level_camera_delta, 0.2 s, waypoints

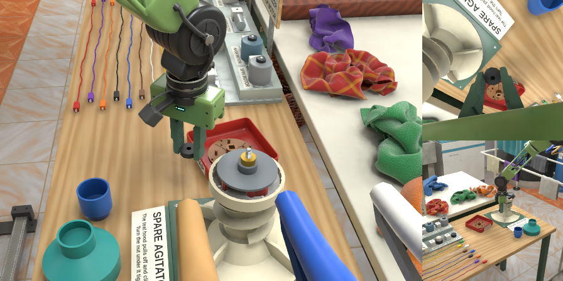R -34 544 624, 0 100 0, -89 0 45, 29. Camera 665, 1 64 77, 100 -1 0

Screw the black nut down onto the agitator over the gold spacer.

R513469485500461500495
